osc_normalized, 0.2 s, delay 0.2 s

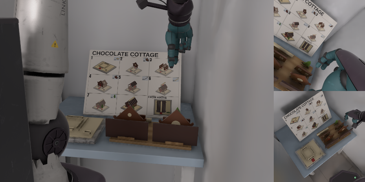R 516 -198 289, -1 0 -100, 100 1 -1, 54, tips 15 12 124, 24 78 125, 6 82 125, -10 40 66, -22 39 60. Base. Camera -307 -244 430, 94 18 -28, 19 -98 2

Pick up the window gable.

[0.063, -0.029, -0.038, 0.002, 0.000, 0.017, 0.47, 0.000, 0.029, 0.000, 0.000, 0.000, 0.000, 0.000, -0.020, 0.000, 0.000, 0.000, 0.000, 0.000, 0.000, 0.000, 0.000, 0.000, 0.000]
